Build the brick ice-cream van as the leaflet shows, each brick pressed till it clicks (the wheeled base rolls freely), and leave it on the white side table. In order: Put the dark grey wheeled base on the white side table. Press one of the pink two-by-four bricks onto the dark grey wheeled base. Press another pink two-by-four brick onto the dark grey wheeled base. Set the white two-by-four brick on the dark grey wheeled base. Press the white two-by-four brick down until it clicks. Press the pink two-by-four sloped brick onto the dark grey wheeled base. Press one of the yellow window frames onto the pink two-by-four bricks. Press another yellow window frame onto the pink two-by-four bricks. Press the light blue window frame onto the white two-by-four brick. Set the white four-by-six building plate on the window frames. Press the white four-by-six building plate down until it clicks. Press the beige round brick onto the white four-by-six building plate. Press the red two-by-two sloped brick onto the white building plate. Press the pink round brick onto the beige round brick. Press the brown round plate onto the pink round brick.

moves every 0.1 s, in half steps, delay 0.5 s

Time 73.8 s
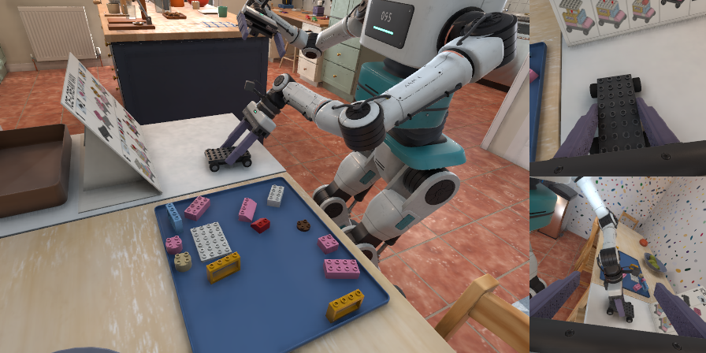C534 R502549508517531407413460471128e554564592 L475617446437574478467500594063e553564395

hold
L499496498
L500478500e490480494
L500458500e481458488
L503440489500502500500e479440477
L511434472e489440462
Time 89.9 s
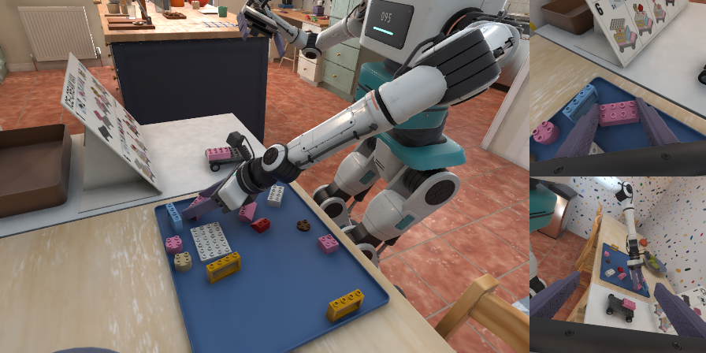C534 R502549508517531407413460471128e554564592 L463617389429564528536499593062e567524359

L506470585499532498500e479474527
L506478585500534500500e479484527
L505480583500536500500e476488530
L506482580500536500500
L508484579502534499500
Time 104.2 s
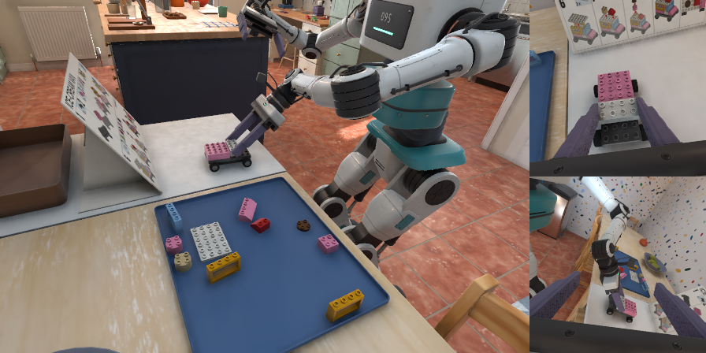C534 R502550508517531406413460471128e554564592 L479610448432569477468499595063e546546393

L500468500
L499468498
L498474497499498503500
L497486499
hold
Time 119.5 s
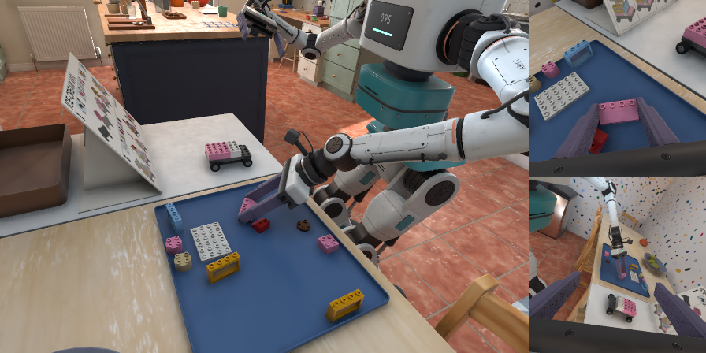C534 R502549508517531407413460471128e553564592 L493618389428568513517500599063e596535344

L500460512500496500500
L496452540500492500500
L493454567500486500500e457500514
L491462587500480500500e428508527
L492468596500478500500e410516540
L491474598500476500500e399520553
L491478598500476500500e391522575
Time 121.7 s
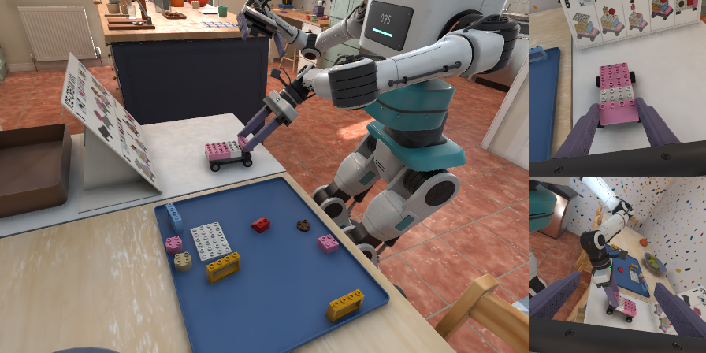C534 R502549508517531407413460471128e553565592 L488608451431568476467500595063e544542395

hold
L500502500
hold
hold
hold
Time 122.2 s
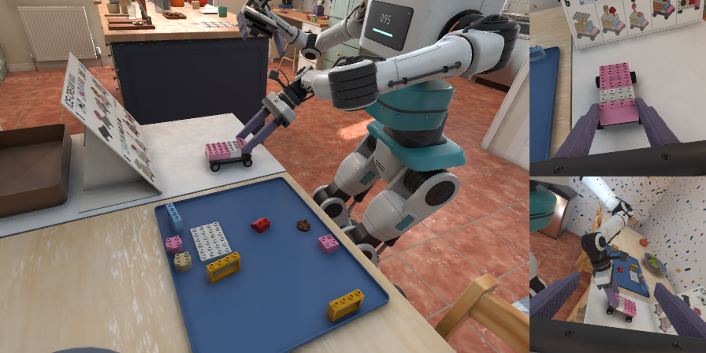C534 R502549508517531407413460471128e553565592 L487609450431568476467500594063e544543395

L500504500
L500508500
L502512499501500497500
L506520499500500496500
L508530498500500493500
L510538497501500490500
L507536496
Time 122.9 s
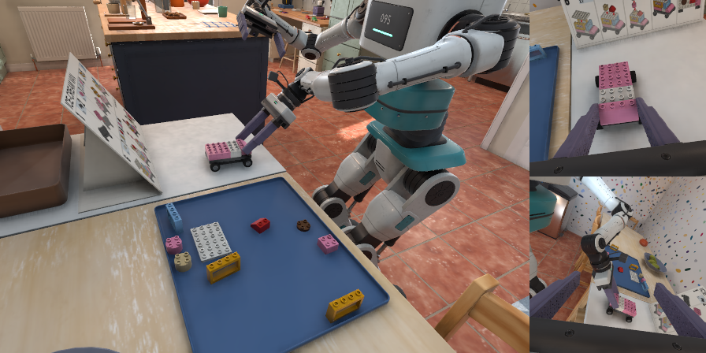C534 R502549508517531407413460471128e553565592 L487610451431568476467500594063e544543395

hold
hold
hold
L503522498500500493500
L502510499501500497500
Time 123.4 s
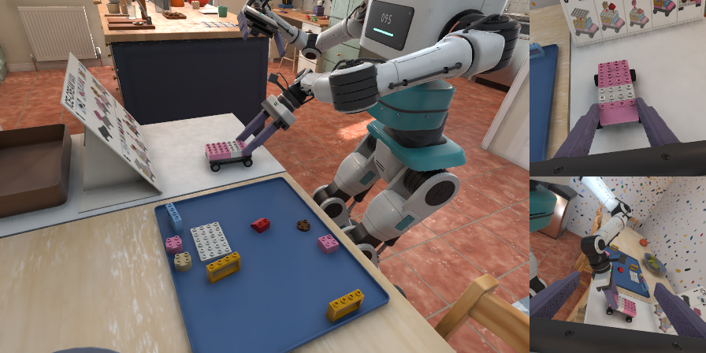C534 R502549508516531406413460471128e553564592 L487611451431569476467500594063e544544395

L500504500
L500502500502500499510
L500502500500500500509
hold
hold
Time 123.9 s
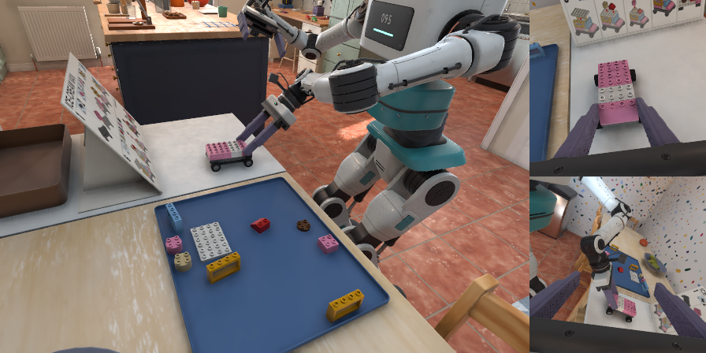C534 R502549508516531406413460471128e553565592 L487611451431569476467500594063e544544395

hold
hold
L500496500
L500478500
L499456498
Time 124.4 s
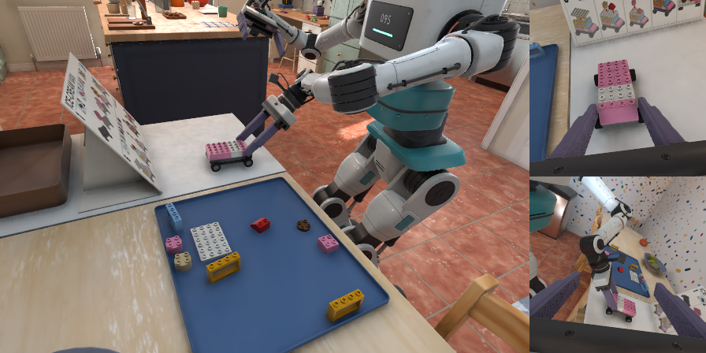C534 R502549508517531407413460471128e553565592 L487611451431569476467500594072e544544395

L501438490e497458483
L505430474
L513450441
L520478409500498500460
L523496398500496500460
L523504398500496500460
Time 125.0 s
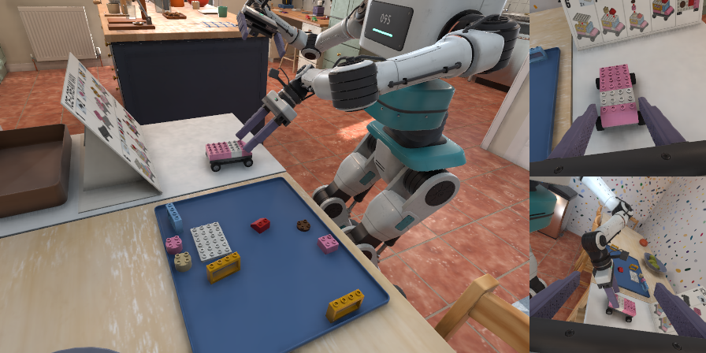C534 R502549508517531407413460471128e553565592 L487606451431569476467500594072e544542394

L522508396499496498460e562488416
L524510395e569484421
L526508399500496500500e578488423
L528508399e585490431
L530510398500496500500
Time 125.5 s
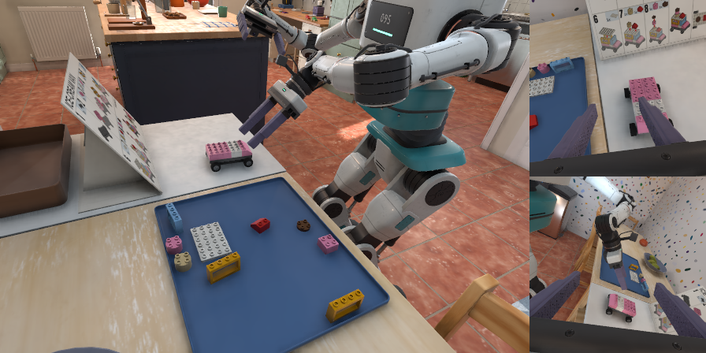C534 R502549508517531406413460471128e553565592 L492595432431569476466499594066e551534376

L531510400498496501500
L536510400497496499500
L538508400499496498500
L539508402500496500500e607486469
L543510404500496500500
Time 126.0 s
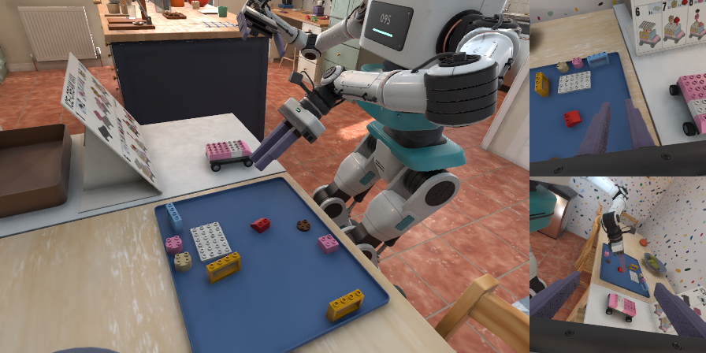C534 R502549508517531406413460471128e553565592 L499597403432569474463499593026e573531354

L544508406500496500500
L548510404500496500500
L550508405500496500500
L551508406500496500500
L551508409500496500500
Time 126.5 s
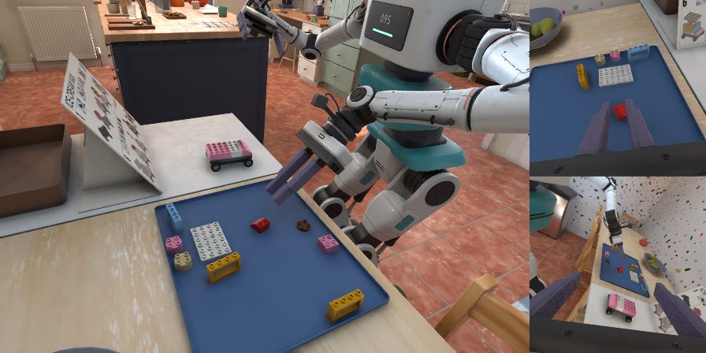C534 R502549508517531406413460471128e553565592 L508600378433569471460500592026e602529342

L551510409
L549512415498498501500e563496520
L544510422498496501500e549496520
L534512440e529496513
L524512458e516498507
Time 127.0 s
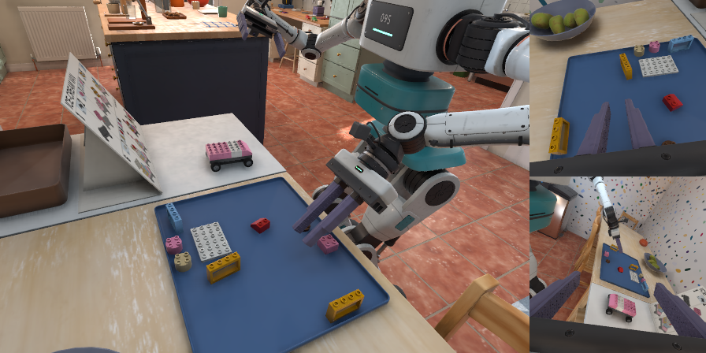C534 R502549508517531406413460471128e553564592 L523602349434569469457499590026e631528342

L513508478e507500503
L503502493e502500499
Le498500497
hold
L500502500
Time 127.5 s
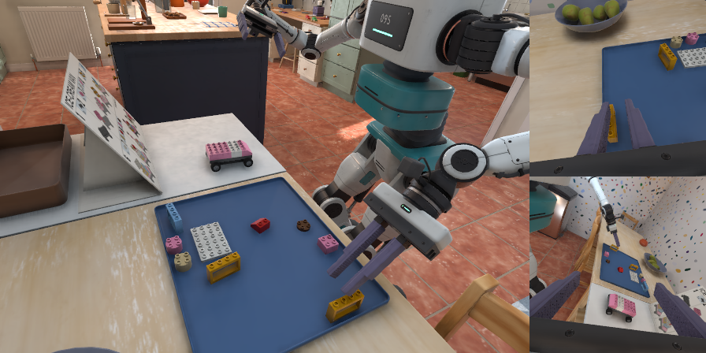C534 R502549508517531406413460471128e553565592 L535605328435568467455500589026e647526347

L501510502
L501520502
L502526499
L500526500
L500522500
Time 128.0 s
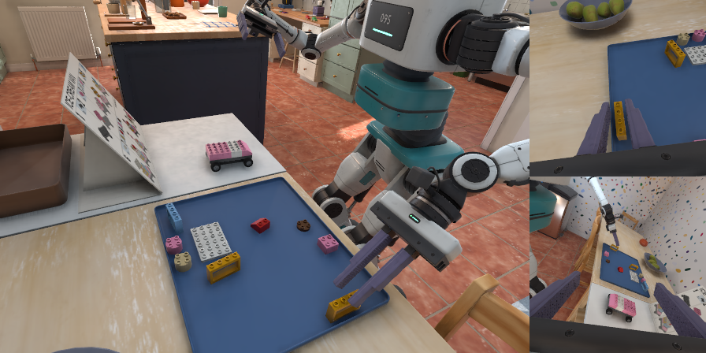C534 R502549508517531407413460471128e553564592 L537606324435568467455500589026e648526348

L500516500
L500510500
L500506500
hold
hold
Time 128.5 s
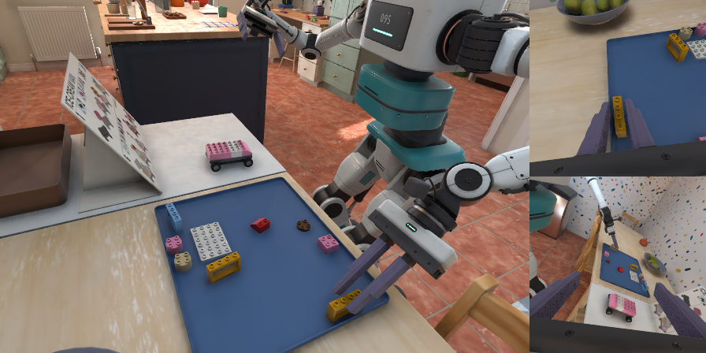C534 R502549508517531407413460471128e553564592 L537612325435568467455500589026e646527347

L500500500499500498474
hold
hold
hold
hold
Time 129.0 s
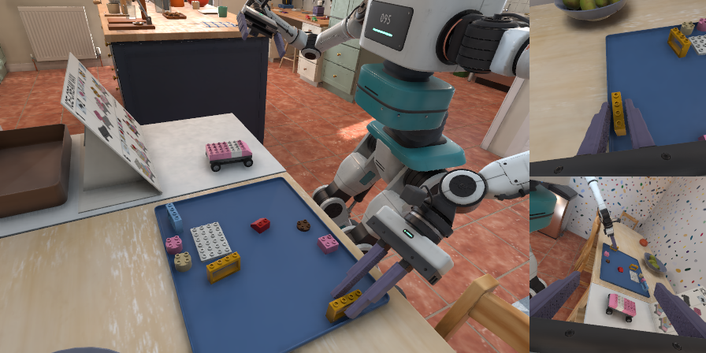C534 R502549508517531407413460471128e553564592 L537614324435568467455500589026e645528346

hold
hold
hold
L498478504
L493460511
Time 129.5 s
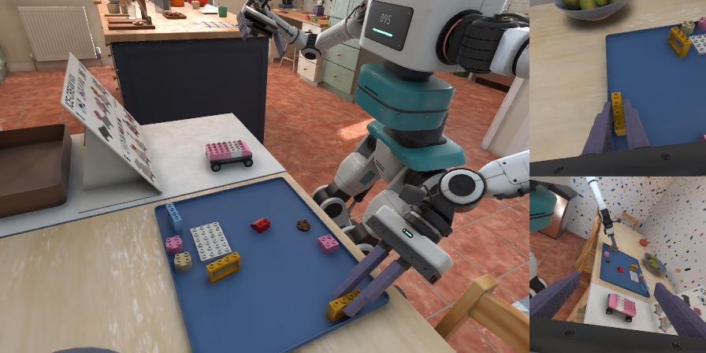C534 R502549508517531407413460471128e553564592 L537614324435569467455501589015e644527346

L479460538
L462468565500502500500
L452476580
L447484587501504502500
L445490591
L446494593500504500500
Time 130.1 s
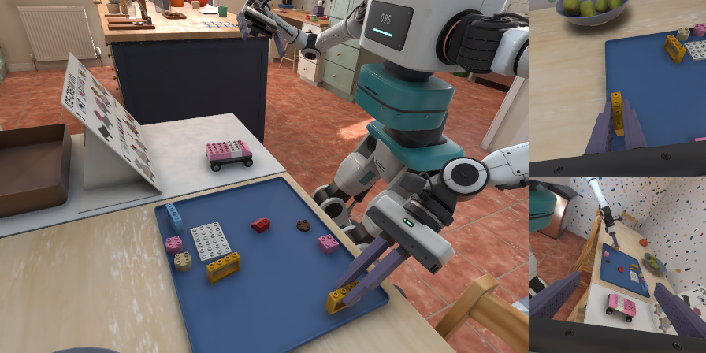C534 R502549508517531407413460471128e553564592 L536609327435569467454501589015e646527347

L448494592
L448494592502504499500e393502496
L448496592
L446494593500504500500
L448496592500504500500
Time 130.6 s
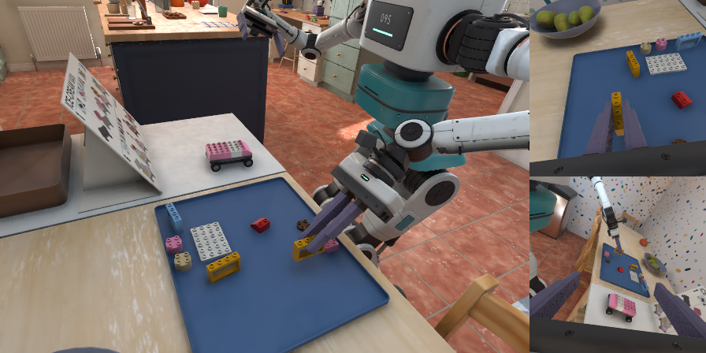C534 R502549508517531407413460471128e553564592 L522604350434568468457500590015e632528342

L448494592500504500500e389502533
L448494592500504500500e391500544
L446494593500504500500e398506552
L446494593501504502500e409508554
L448494592501504502500e417504559
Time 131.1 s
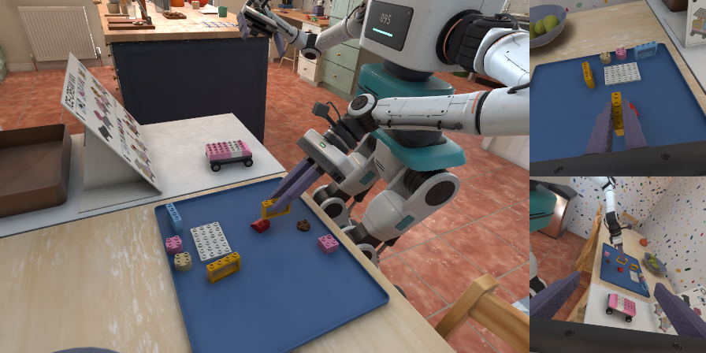C534 R502549508516532407413460471128e553564592 L507602376433569471460500592015e601529342

L448494592500504500500
L448494592500504500500
L448494592500504500500
L447494590501504502500e441504580
L451496585501504502500e450502576
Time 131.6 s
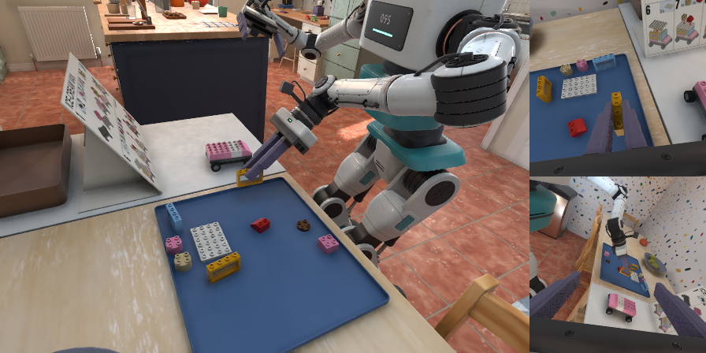C534 R502550508517531407413460471128e553565592 L493601399432568473462500593015e572531355

L456498575e463506566
L468502556e473504553
L480506537e486506532
L490504518
L496502505500502500500
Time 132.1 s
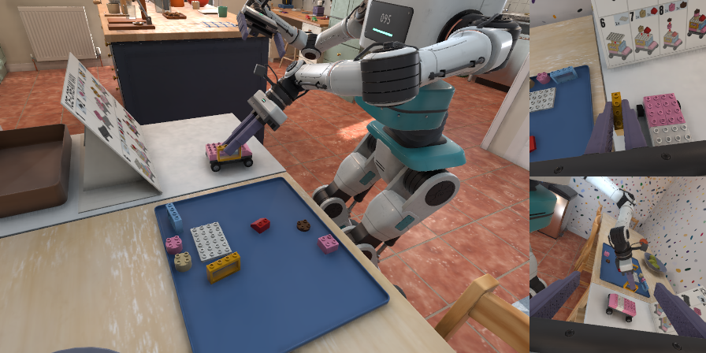C534 R502550508516532407413460471128e553564592 L478599425432569474465500594015e552532375

L500500500
hold
hold
L499502498
L501506497500498500500
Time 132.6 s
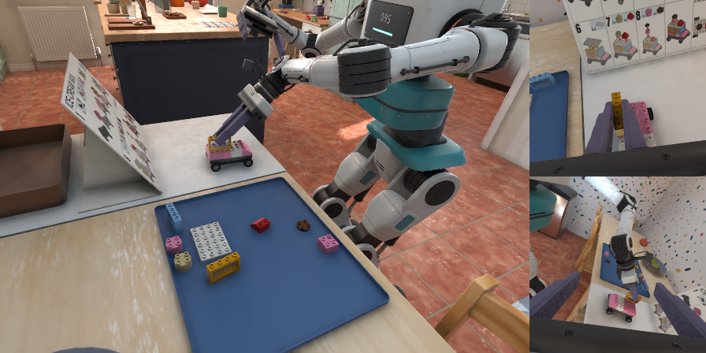C534 R502549508517531407413460471128e553564592 L470600439431568475466500594015e545534388

L502506499
L500504500
hold
hold
hold
L500504500
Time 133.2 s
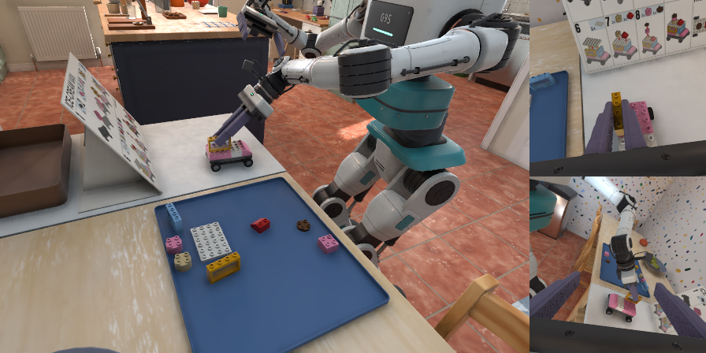C534 R502549508517531407413460471128e553564592 L470600438431568476467500594015e545534388

L500508500
L500512500
L503516501501500497500
L504526500501500495500
L503532498502500492500
L506530499
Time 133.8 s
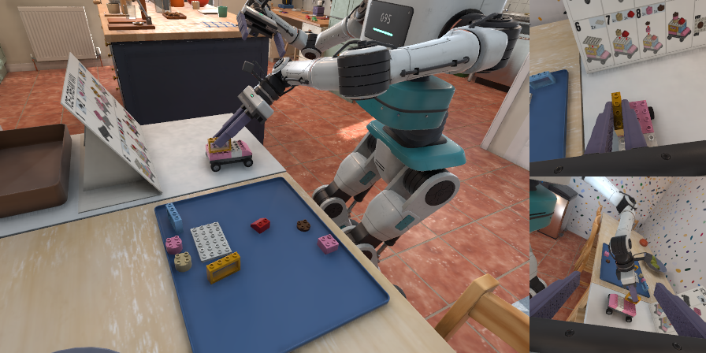C534 R502549508517531407413460471128e553564592 L470601438431568475466500594015e545535388

hold
hold
hold
L504518500500500496500
L502508499501500497500
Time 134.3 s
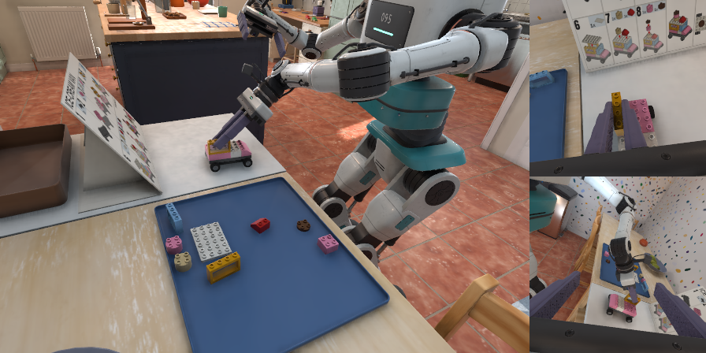C534 R502549508516531406413460471128e553564592 L470602438431568475466500594015e545536389

L500504500
L500502500500500500510
L500502500
hold
hold
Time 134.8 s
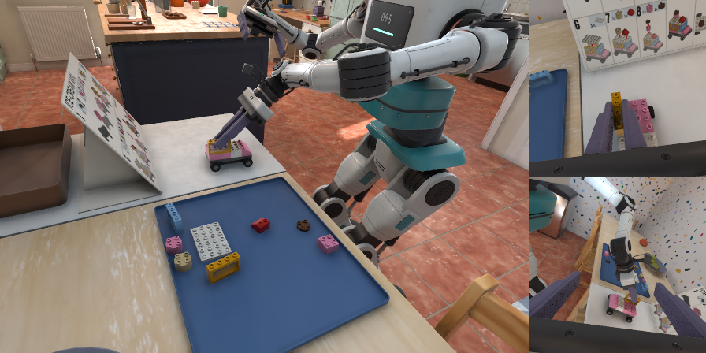C534 R502549508516531406413460471128e553564592 L470602438431568475466500594015e545536389

hold
hold
L500496500
L500480500
L499458498
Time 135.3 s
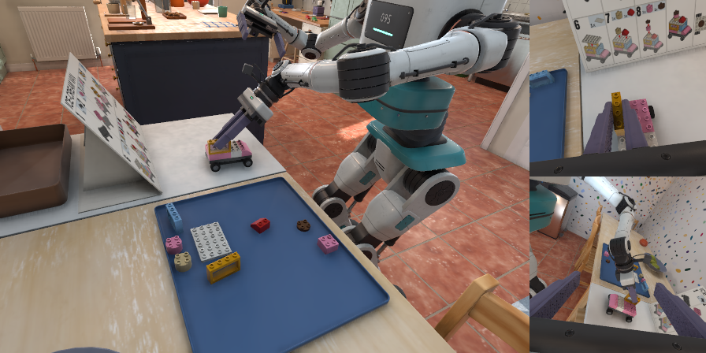C534 R502549508517531407413460471128e553564592 L470603438431568475466500594025e545536388

L501440490
L503432475500498500500e508456474
L507458442500496500500
L510490412498494501503
L512510400499494503500
L511516398499492503500
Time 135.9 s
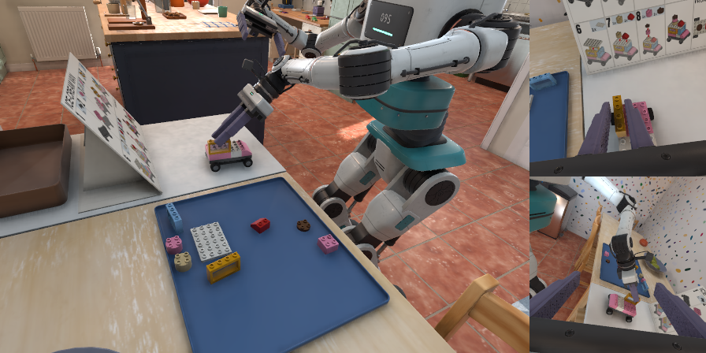C534 R502549508517531407413460471128e553564592 L470600438431568475466500594025e545534388

L513520397498492504500e547504442
L514522398498492504500e549502445
L512522400499490503500e549502450
L512522400499490503500
L512520400498490504500
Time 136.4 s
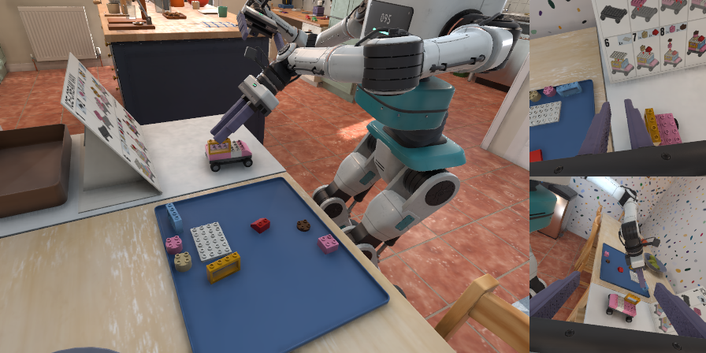C534 R502549508517531406413460471128e553564592 L472590420431567473463500593025e553528373

L514522398497490502500
L513520397498492504500
L512520400498492504500e550504470
L512522400498492504500e544500476
L513522401499492503500e539498479
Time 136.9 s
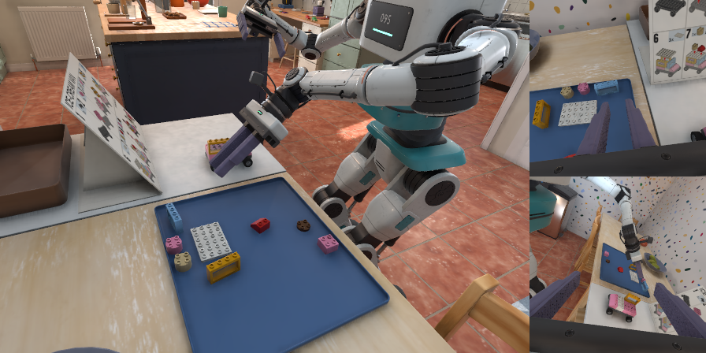C534 R502549508517531406413460471128e553564592 L476595392432565466455499589028e567529358

L514520406498492501500
L511516417498494501500
L509512434499496503500
L507510454
L503506477
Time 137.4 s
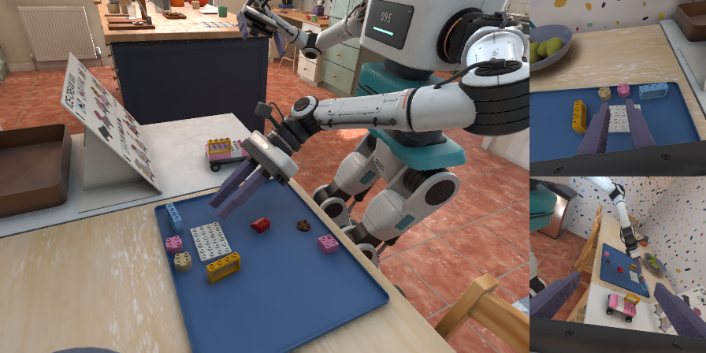C534 R502549508517531407413460471128e554564592 L479600366433562460449500586028e581531349

L500500493
hold
L500500500
hold
L501510502
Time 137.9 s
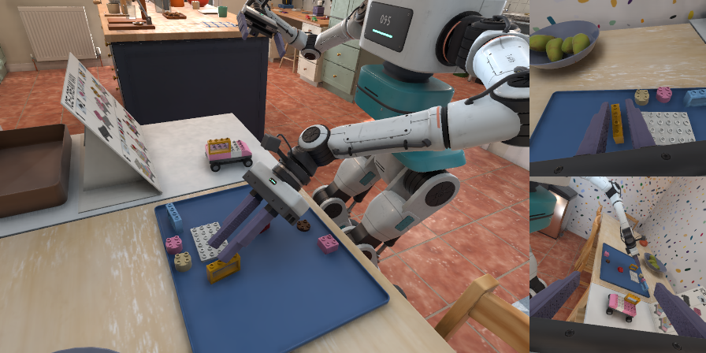C534 R502549508517531407413460471128e553565592 L483606342434561456444500583028e590532346

L501520502
L500528500
L500530500
L500524500
L500516500
